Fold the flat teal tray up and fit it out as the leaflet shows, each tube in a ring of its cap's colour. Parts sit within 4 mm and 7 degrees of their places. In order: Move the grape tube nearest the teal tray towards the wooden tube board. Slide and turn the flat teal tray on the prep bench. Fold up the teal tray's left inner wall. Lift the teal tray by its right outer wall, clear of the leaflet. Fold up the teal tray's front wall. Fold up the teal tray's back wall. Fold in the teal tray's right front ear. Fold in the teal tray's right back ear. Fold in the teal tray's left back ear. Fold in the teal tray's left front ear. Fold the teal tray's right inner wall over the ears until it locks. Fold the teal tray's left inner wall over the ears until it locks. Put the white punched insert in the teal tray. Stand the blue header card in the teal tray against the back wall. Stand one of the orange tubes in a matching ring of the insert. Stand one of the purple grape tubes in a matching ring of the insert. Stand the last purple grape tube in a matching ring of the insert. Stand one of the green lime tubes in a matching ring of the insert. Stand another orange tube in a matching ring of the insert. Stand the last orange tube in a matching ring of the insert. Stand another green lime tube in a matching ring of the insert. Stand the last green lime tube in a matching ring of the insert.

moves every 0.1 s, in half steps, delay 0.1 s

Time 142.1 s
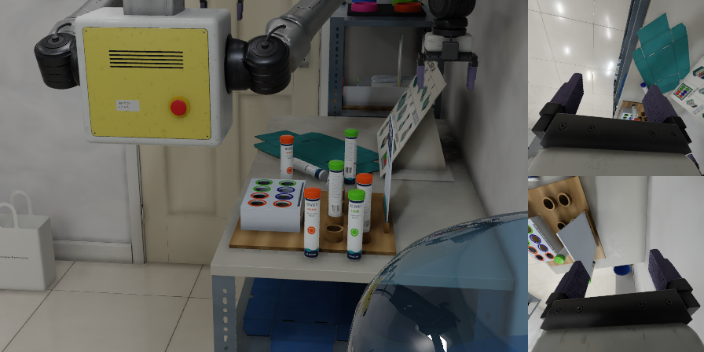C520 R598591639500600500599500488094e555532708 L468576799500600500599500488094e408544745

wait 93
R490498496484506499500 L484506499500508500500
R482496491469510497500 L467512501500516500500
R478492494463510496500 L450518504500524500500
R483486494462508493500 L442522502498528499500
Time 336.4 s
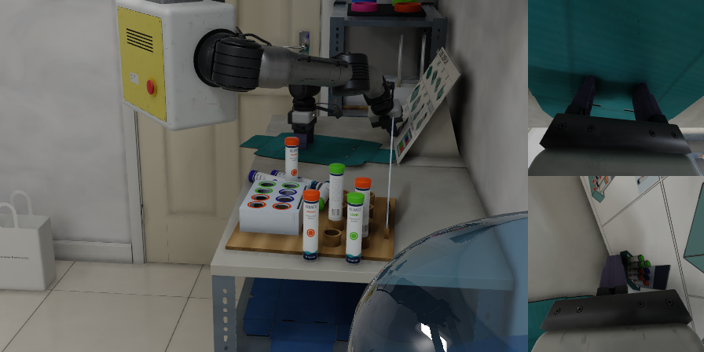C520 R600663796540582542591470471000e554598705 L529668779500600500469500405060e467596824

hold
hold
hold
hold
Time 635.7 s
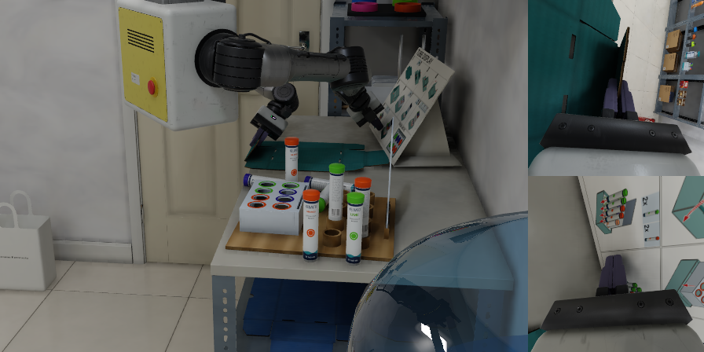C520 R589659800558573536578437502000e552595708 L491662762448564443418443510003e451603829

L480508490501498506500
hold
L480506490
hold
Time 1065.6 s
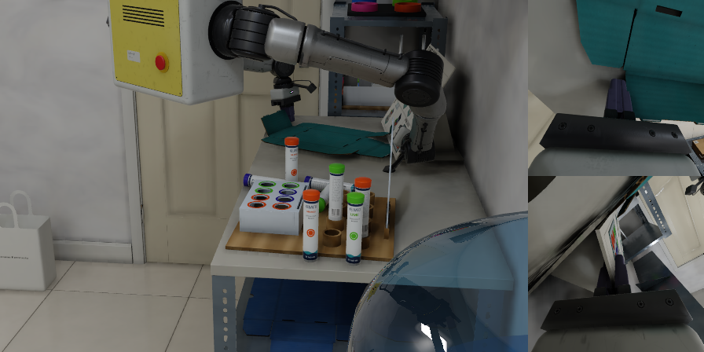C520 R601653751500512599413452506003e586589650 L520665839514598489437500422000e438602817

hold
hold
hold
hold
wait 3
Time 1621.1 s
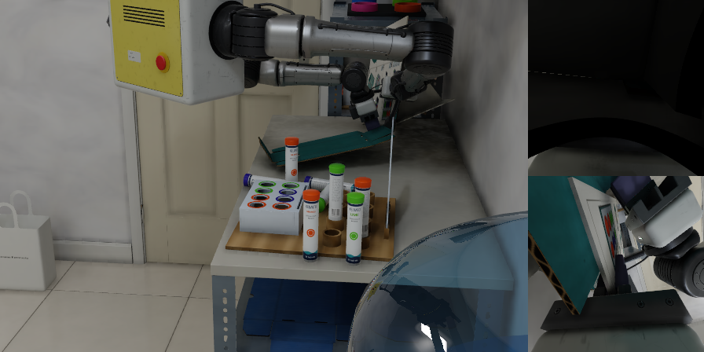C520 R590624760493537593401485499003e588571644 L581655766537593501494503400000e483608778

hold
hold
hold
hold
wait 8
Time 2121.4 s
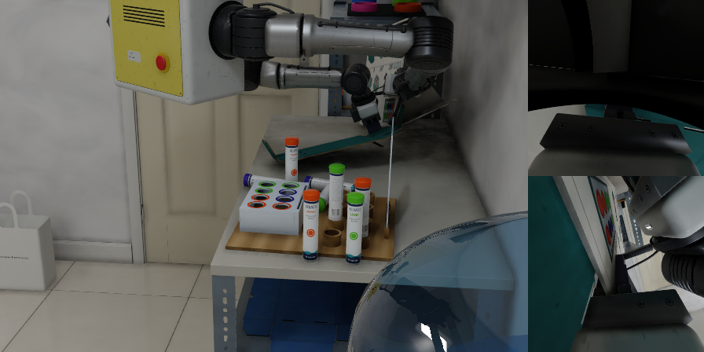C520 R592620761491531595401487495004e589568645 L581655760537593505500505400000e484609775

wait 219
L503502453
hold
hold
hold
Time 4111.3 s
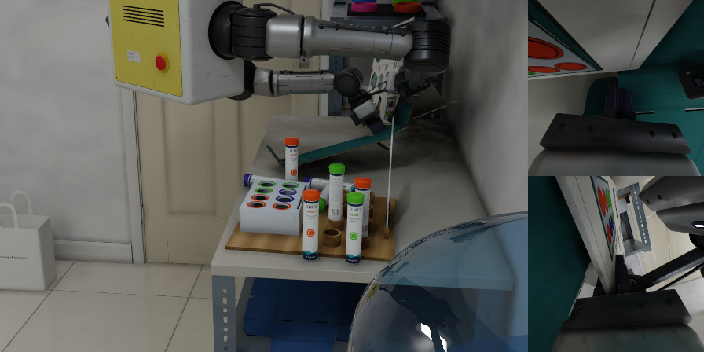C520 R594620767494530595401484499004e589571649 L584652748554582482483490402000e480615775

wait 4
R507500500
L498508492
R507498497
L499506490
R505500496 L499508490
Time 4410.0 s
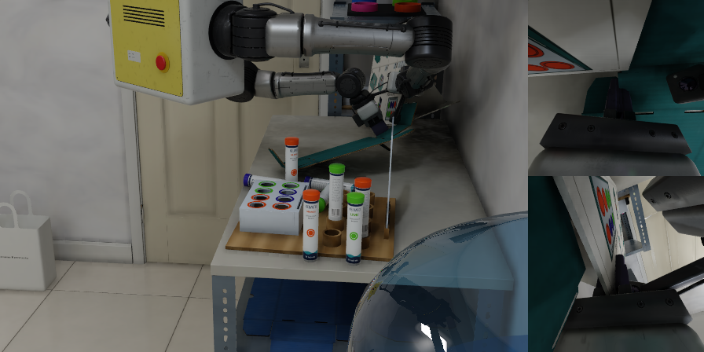C520 R595619764494531595401483499004e589568648 L585651742555582485488490401000e481616772

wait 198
L497508458
hold
R501500529 L496508460
R502500527 L497508463
hold
hold
R500500526 L498508466
L497510467
R501500524
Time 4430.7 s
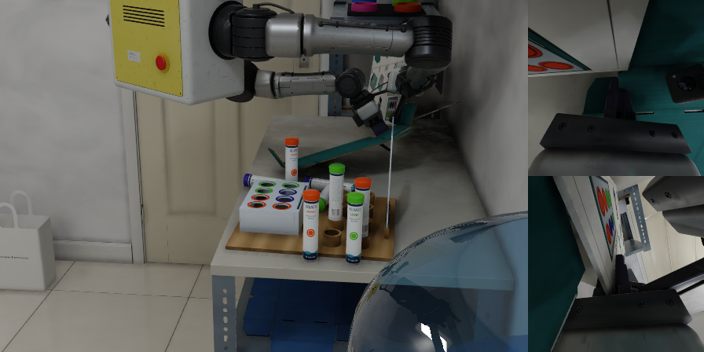C520 R595619764494531595401484499004e589569648 L585651742555582484487490401000e481616772

hold
hold
hold
hold
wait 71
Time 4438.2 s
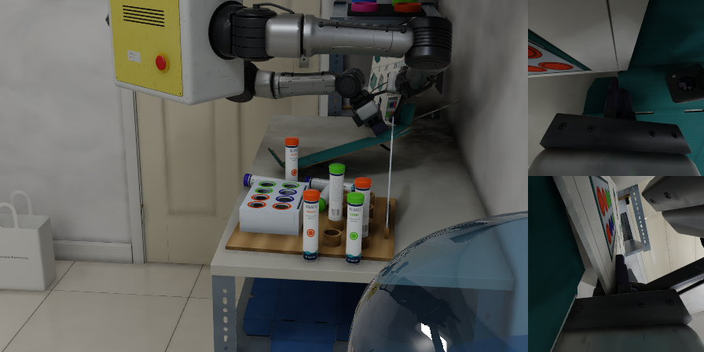C520 R595619764494531595401484499004e589569648 L585651742555582484487489401000e481616772

hold
hold
hold
hold
hold
hold
hold
L497508467
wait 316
L498510468
hold
hold
hold
hold
hold
hold
hold
hold
hold
hold
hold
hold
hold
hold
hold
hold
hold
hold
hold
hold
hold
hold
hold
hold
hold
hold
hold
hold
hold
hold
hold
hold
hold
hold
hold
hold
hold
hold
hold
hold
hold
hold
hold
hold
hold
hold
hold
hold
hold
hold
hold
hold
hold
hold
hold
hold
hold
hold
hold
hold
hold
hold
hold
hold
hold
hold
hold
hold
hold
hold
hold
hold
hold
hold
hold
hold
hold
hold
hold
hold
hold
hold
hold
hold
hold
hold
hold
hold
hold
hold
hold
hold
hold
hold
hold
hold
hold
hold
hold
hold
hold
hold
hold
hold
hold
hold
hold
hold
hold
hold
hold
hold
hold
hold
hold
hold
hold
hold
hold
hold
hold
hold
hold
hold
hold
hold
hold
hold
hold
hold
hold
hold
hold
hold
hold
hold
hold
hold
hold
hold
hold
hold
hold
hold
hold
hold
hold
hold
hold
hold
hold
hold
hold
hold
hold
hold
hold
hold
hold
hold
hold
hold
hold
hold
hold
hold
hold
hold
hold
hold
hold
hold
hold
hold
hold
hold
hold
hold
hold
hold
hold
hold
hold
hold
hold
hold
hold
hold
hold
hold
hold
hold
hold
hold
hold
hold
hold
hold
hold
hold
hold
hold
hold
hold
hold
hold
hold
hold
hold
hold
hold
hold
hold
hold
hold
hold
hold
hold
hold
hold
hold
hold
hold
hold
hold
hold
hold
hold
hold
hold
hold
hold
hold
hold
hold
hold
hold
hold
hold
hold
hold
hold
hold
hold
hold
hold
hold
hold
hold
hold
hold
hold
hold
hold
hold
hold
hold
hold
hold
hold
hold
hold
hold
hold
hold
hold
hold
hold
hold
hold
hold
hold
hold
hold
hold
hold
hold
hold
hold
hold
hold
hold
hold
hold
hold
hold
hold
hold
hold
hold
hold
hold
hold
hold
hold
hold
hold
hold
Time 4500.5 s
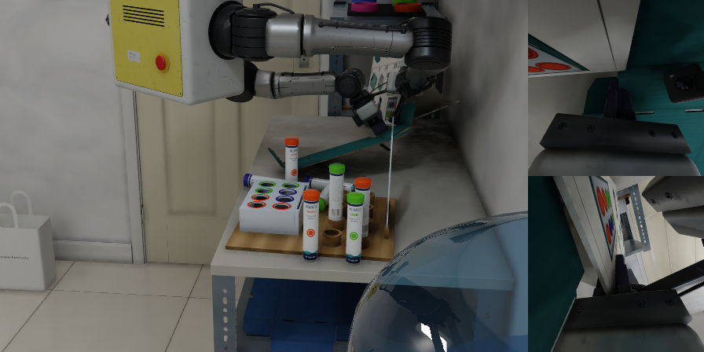C520 R594620765494531595401484499004e589569648 L585651742555582484486490402000e481616772

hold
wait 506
L497508470
hold
hold
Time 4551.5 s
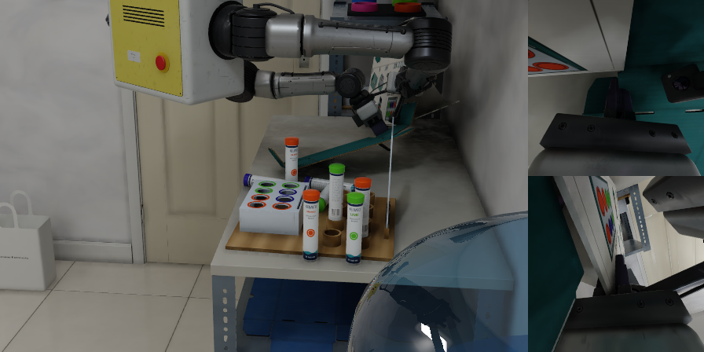C520 R594620765494530595401484499004e589569648 L585651742555582484486489401000e481616772

hold
L498510468
hold
hold
hold
hold
hold
hold
hold
hold
R503498521
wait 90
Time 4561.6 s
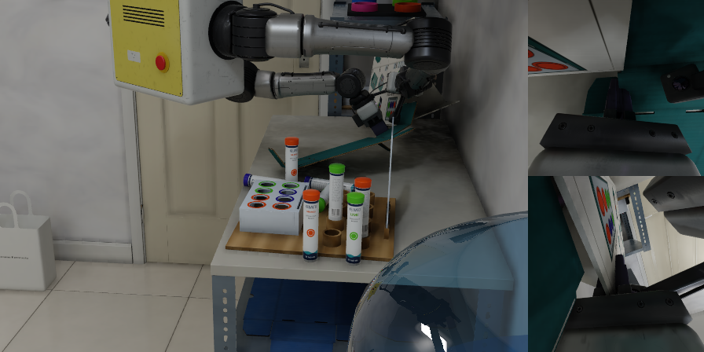C520 R595620765494530595401484499004e589569648 L585651742555582484487489401000e481616772

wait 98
L497508470
hold
hold
hold
hold
hold
hold
hold
hold
hold
hold
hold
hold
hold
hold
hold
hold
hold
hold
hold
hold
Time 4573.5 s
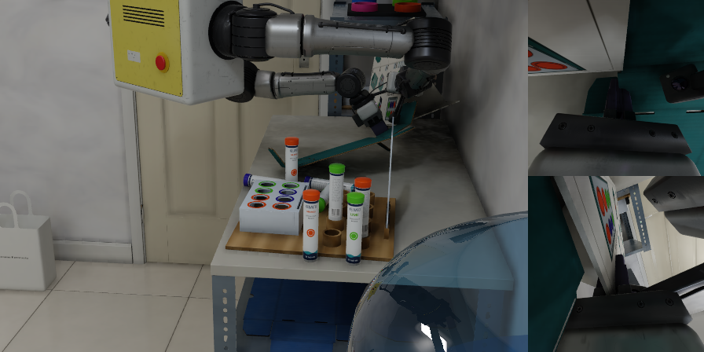C520 R595620765494530595401484499004e589569648 L585651742555582484487489401000e481616772

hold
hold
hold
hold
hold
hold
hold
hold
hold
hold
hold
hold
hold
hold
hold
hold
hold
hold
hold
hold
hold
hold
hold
L497510470
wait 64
L497508470
hold
L498508468
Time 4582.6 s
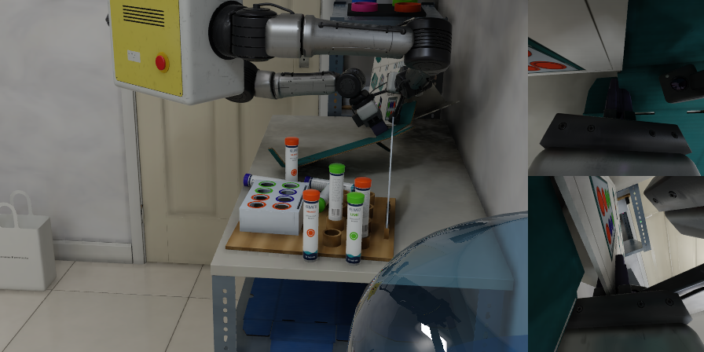C520 R595620765494530595401484499004e589569648 L585651742555582484487489401000e481616772

hold
hold
hold
hold
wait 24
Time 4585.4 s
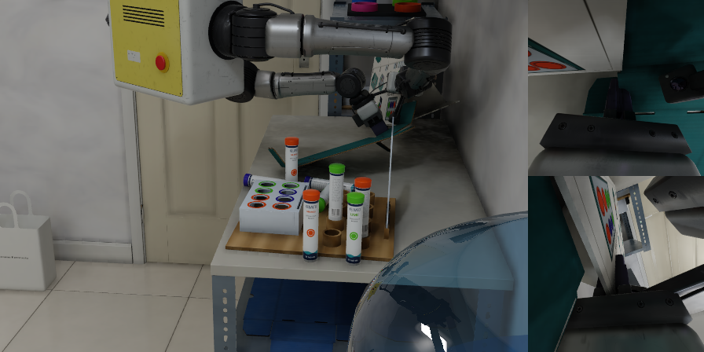C520 R595620765494530595401484499004e589569648 L585651742555582484487489401000e481616772

hold
hold
hold
hold
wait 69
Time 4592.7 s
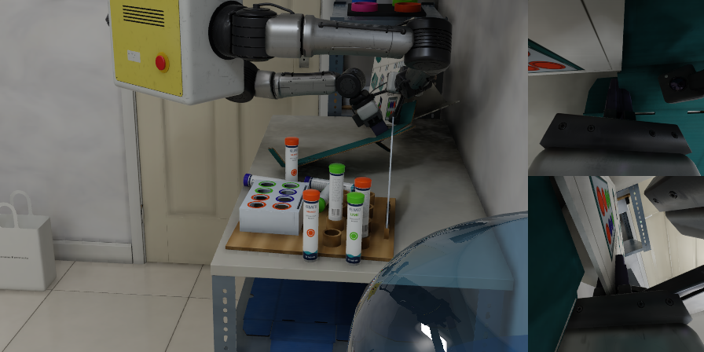C520 R594619767494531595401484499003e589569649 L585652738554582482485488402000e482617770

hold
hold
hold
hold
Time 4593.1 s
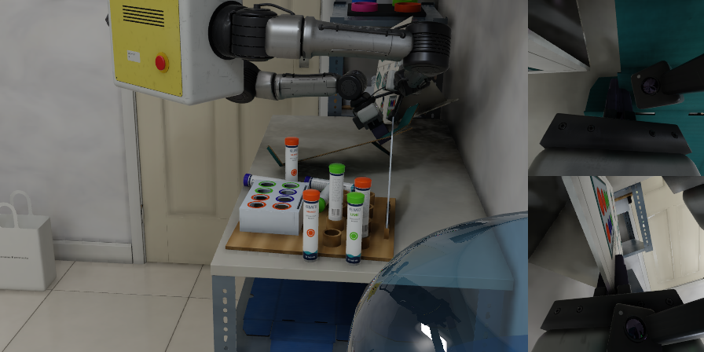C520 R595619768496531595401485501003e589572649 L585652738553583481483489402000e482616770

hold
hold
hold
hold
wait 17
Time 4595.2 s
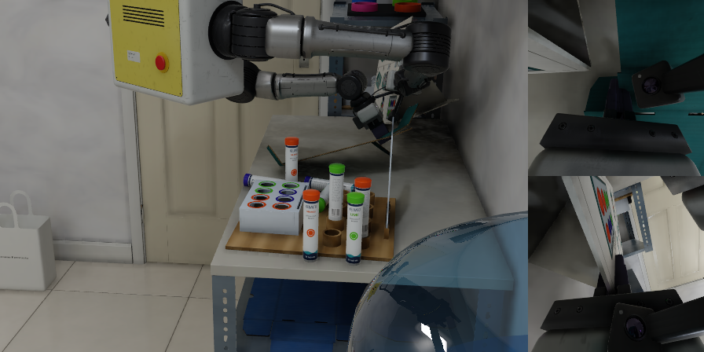C520 R595619768496531595401485501003e589572649 L585652738553583481483489402000e482616770

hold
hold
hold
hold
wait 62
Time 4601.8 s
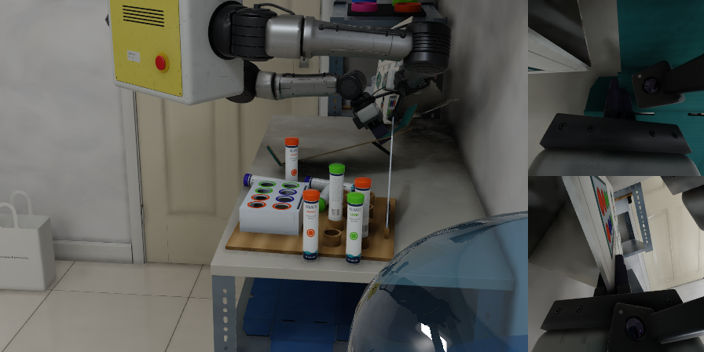C520 R595619768496531595401485501003e589572649 L585652738553583481483489402000e482616770

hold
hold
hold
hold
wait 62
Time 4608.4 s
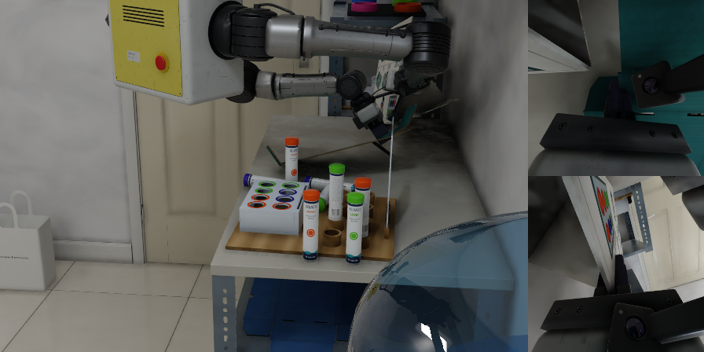C520 R595619768496531595401485501003e589571649 L585652738553583481483489402000e482616770

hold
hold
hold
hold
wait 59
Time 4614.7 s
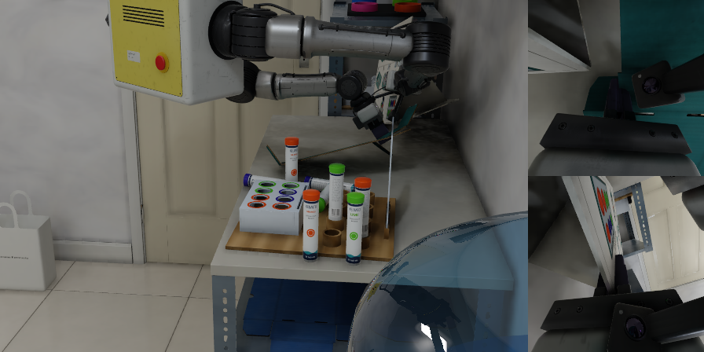C520 R595619768496531595401485501003e589571649 L585652738553583481483489402000e482616770

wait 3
R501498498
R500496496
R500492493
R499492490 L498500499
R500492493 L487500499500502500500e491502515
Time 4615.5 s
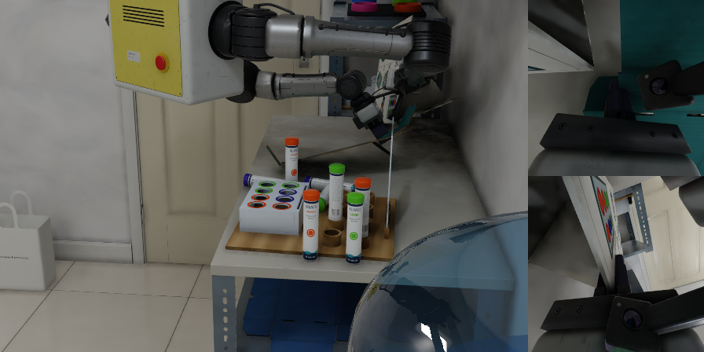C520 R595618766496533594401485501003e589570648 L585652738553583481483489402000e482616770

R500492496 L474498500500506500500
L467496503500506500500
L466498502500506500500
L465500500498506499500
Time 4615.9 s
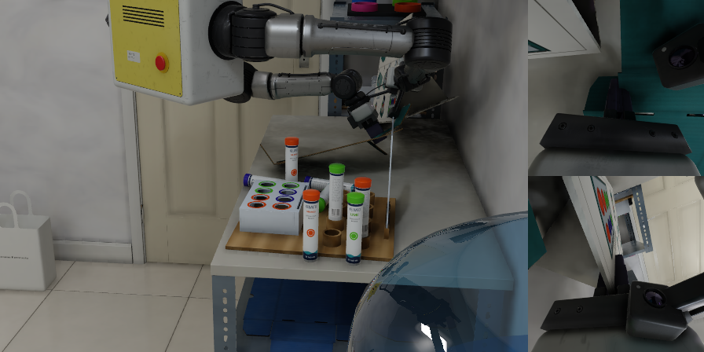C520 R595617766497534594401485502003e589569648 L579651738552583480479489403000e477618776

L464498501497506501500
L466498502499506502500
L467496503500506500500
L467498501500506500500
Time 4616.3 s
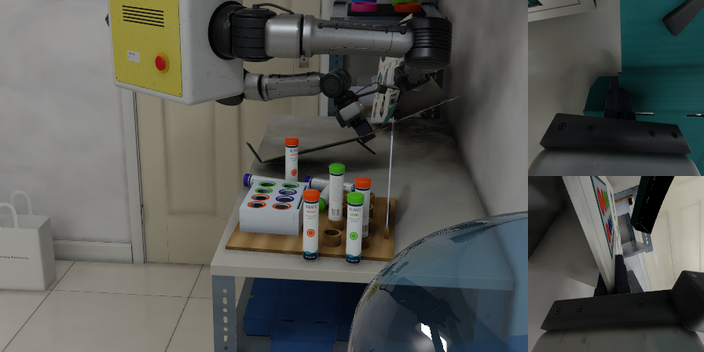C520 R595617766497534594401485502003e589569648 L571651738551583477475489404000e472621781

L466498502500504500500
L466498502500504500500
L466498505500506500500
L469496512500508500500
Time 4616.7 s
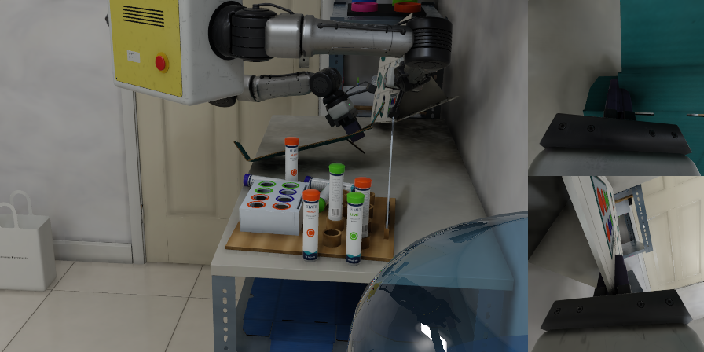C520 R595617766497534594401485502003e589569648 L564650739551583475472489405000e466623785

L473492521500510500500
L479490530499512502500
L487490537499512502500
L490488539500514500500
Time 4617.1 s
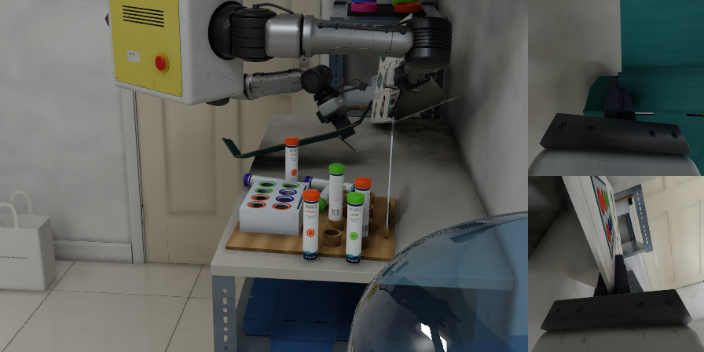C520 R595617766497534594401485502003e589569647 L558649744548583471464489407000e462622791

L490488539500514500500
L491490541500512500500
L491490541500512500500
L492488540500512500500
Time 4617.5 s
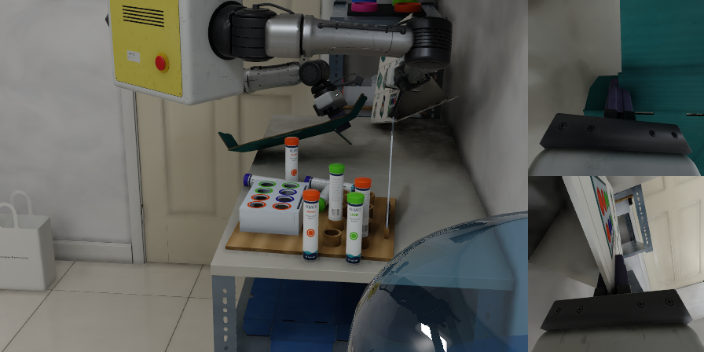C520 R595617766497534594401485502003e589569648 L556647753545583467455489411000e459619796

L492490540499512502500
L492490540499512502500
L491488541500512500500
L491488541500512500500
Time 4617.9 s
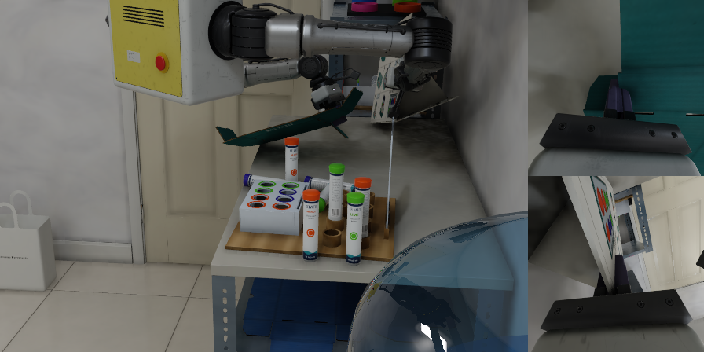C520 R595617766497534594401485502003e589569648 L554644761542583463447489416000e456616800

L490490539500512500500
L491490537500512500500
L492490532500510500500
L496494518
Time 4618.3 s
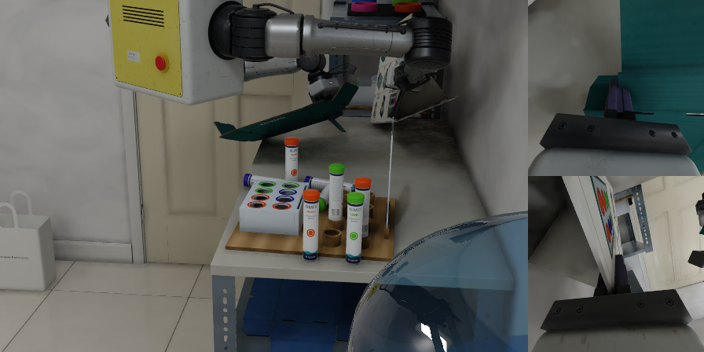C520 R595617766497534594401485502003e589569648 L552642770539583459440489421000e455613803

hold
hold
hold
hold
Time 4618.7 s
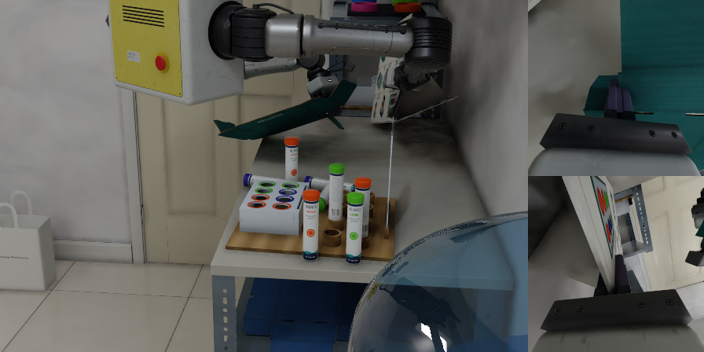C520 R595617766497534594401485502003e589569648 L552641771538583459439489422000e454613804

hold
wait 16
L502500501
hold
hold
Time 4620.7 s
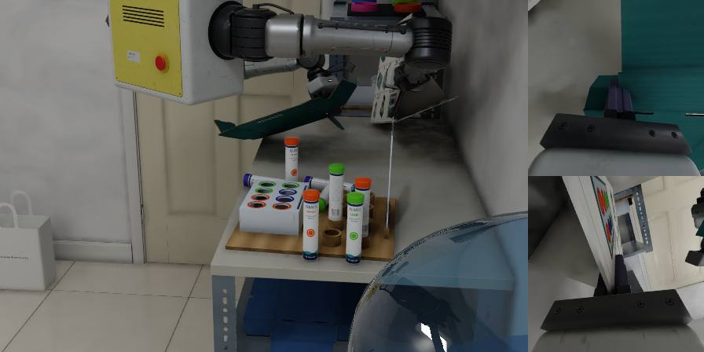C520 R595617766497534594401485502003e589569648 L552642771538583459439489422000e454613804

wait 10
R500504488503500502500
R500512477505502503500
R500514469507502504500
R500514469507500504500
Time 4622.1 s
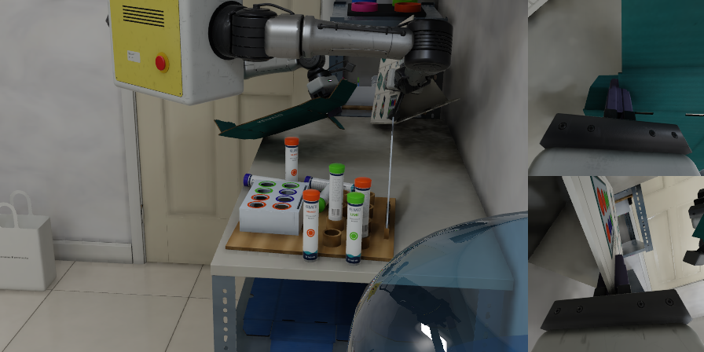C520 R595619762497532595401483502003e588572643 L552641771538583459439489422000e454613804

R502512471506500506500
R501512472507500507500
R499514471509502505500
R499516471509502505500
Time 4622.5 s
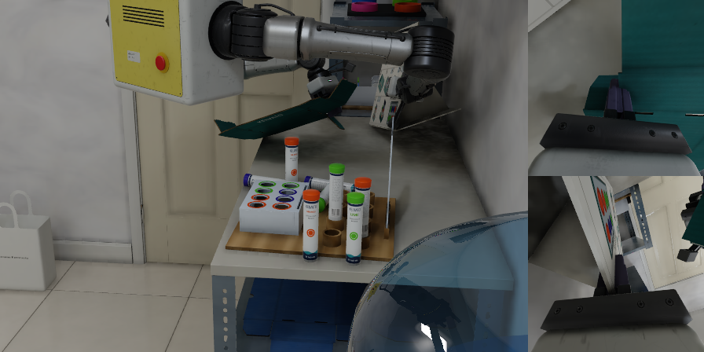C520 R594622756495528596402478502003e587574638 L552641771538583459439489422000e454613804

R502514471509502505500
R503512472509500505500
R503514472509500505500
R503514472509502505500
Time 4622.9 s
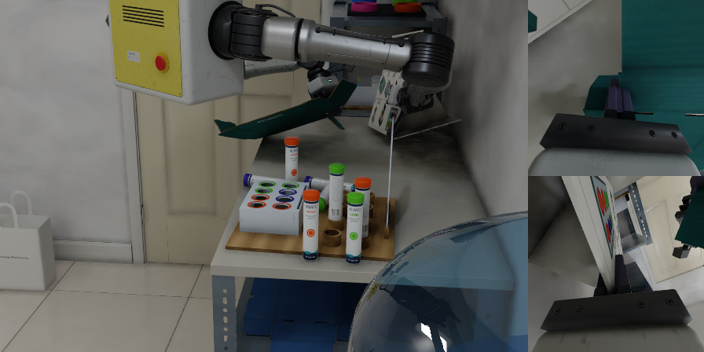C520 R594626749495523597403474501003e586576633 L552641771538583459439489422000e454613804

R503514472506504506500
R503514472506504506500
R503514472507504507500
R503514472507504507500
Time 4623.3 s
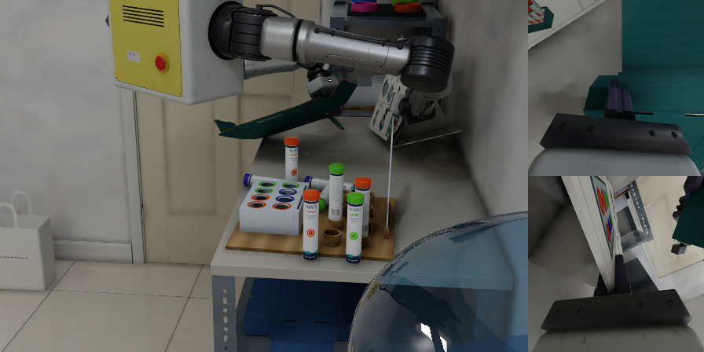C520 R595629743497520598405469503003e585578628 L552642771538583459439489422000e454613804

R503514472507502504500
R505514473507502504500
R506514471507504507500
R506514471507504507500
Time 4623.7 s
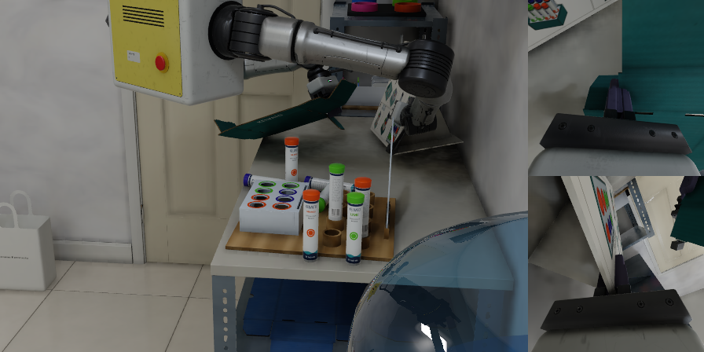C520 R596632737498516599406465504003e583579625 L552642771538583459439489422000e454613804

R503514472506504506500
R503516472506504506500
R505514473506504506500
R505512477506504506500
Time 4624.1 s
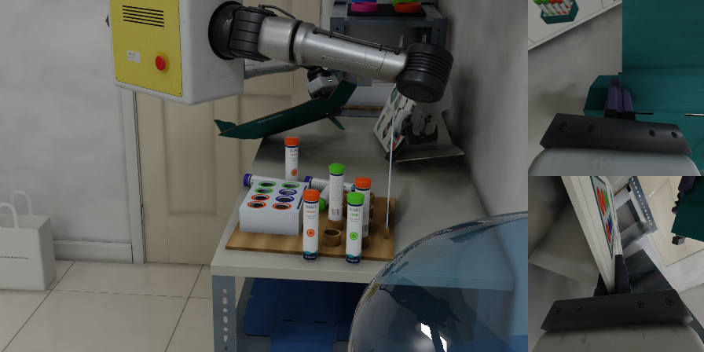C520 R596636731500513599409460505003e582580621 L552642771538583459439489422000e454613804

R503506488
R500502496
hold
hold
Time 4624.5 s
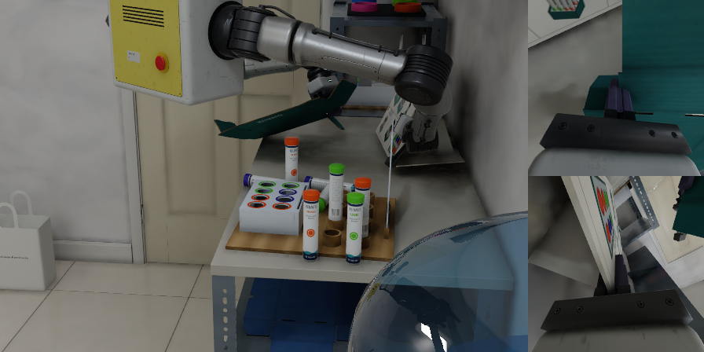C520 R597637728502511599410457506003e582581620 L552641771538583459439489422000e454613804

hold
hold
R502498501
hold
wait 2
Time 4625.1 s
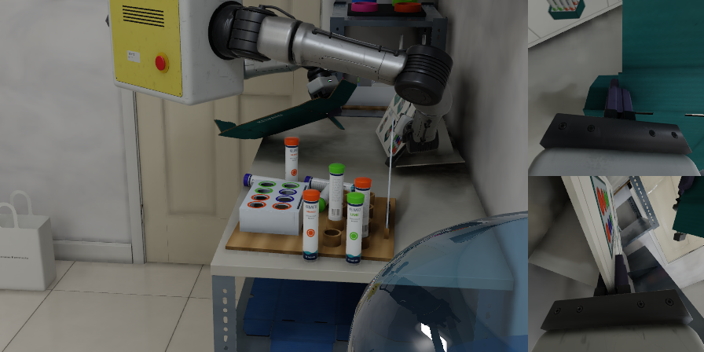C520 R597637728501511599410457506003e582581620 L552642771538583459439489422000e454613804

hold
hold
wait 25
R501506494504502500500
R504512486505504503500
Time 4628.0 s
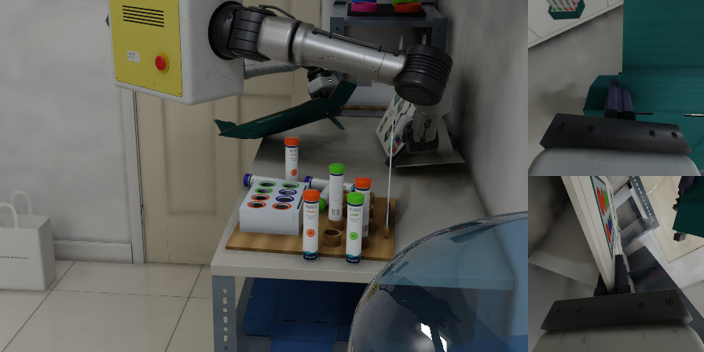C520 R597638728502511599410457506003e582581620 L552642771538583459439489422000e454613804

R503514483507504504500
R503514483507504504500
R504514486507504504500
R505512489505504503500
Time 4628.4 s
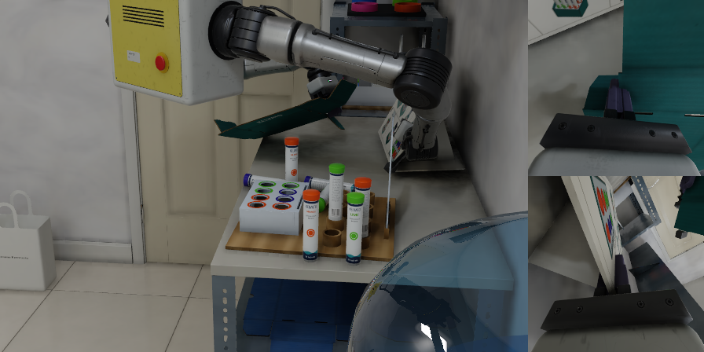C520 R598641724504507600412454507003e581583619 L552642771538583459439489422000e455613804

R503512492
R501510494504500500500
R502510497
R502508497502500501500
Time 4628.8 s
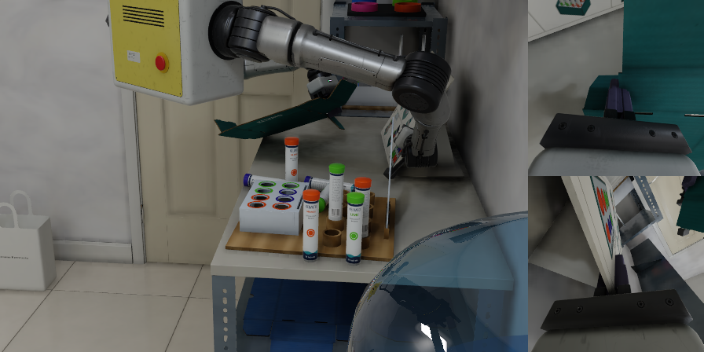C520 R598644723505505600413452507003e581585620 L552642771538583459439489422000e454613804

hold
R499504497
hold
hold
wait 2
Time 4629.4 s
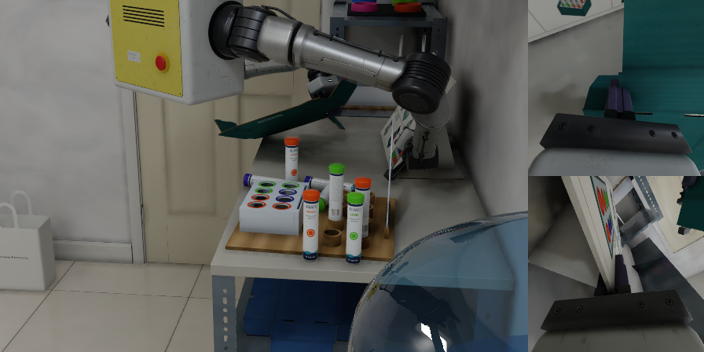C520 R598644722505504600413451507003e581585620 L552641771538583459439489422000e454613804

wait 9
R498504499498500499540
R498504499498500499540
R498504499499500497540
R498502499499500497540
R500500500500500500535
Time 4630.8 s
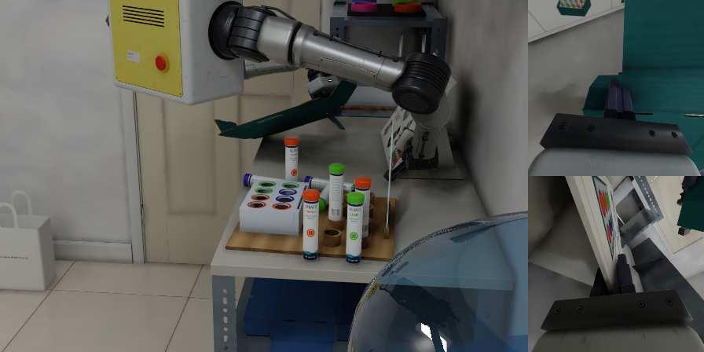C520 R598645722506504600413451507019e581585620 L552642771538583459439489422000e455613804

hold
hold
hold
hold
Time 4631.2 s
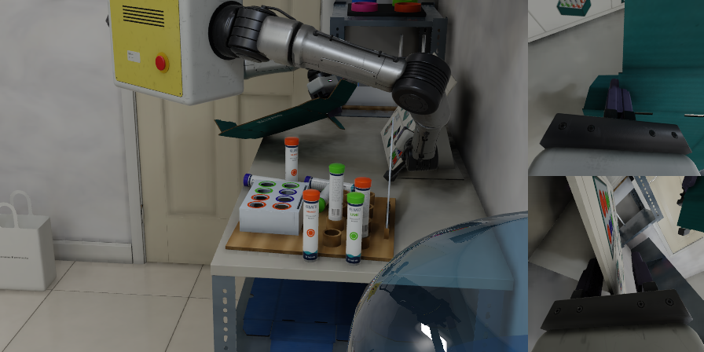C520 R598645722505505600413451507050e581585620 L552641771538583459439489422000e454613804

hold
R503494492
R504484482
R506476471
R509472466
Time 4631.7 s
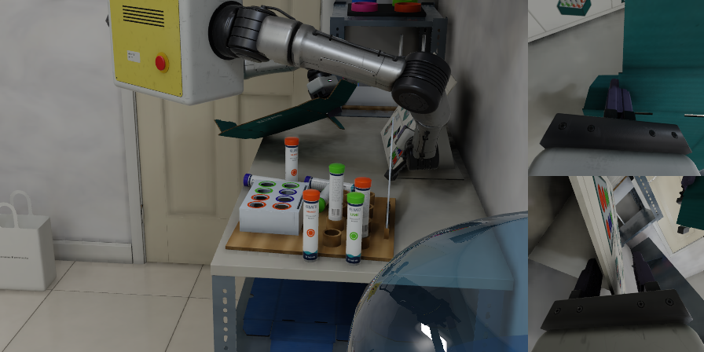C520 R599642720505505600413451507050e580583616 L552641771538583459439489422000e454613804

R509470466
R508470468
R508472468
R508470468
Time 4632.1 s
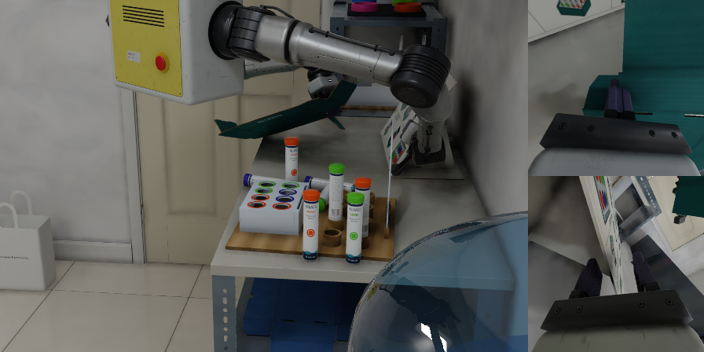C520 R601636712506505600413451507050e577578609 L552641771538583459439489422000e454613804

R507472466
R507470466
R502468473
R494462482
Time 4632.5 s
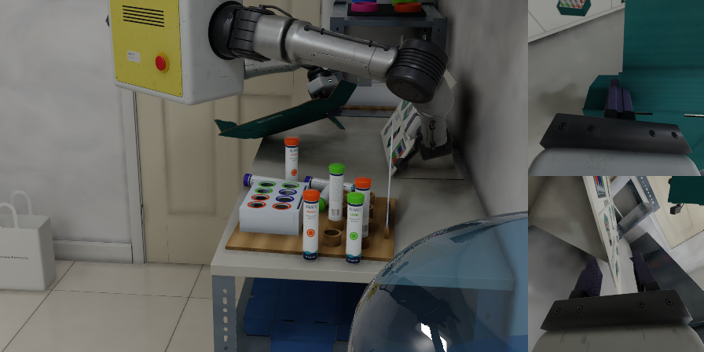C520 R602630705506505600413451507050e573574602 L552641771538583459439489422000e454613804

R484456492
R475454499
R474456500
R477462502
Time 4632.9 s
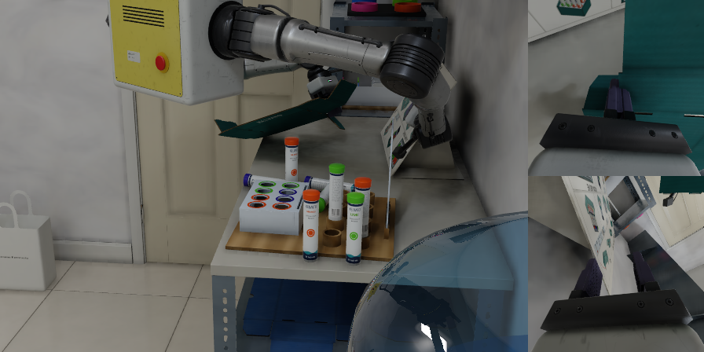C520 R598620704506505600413451507050e569570595 L552641771538583459439489422000e454613804

R483472504
R492486502
hold
hold
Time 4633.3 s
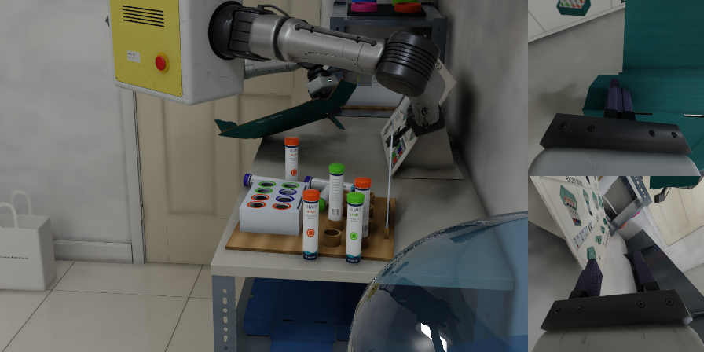C520 R595616704506505600413451507050e568569594 L552641771538583459439489422000e454613804

hold
hold
hold
hold
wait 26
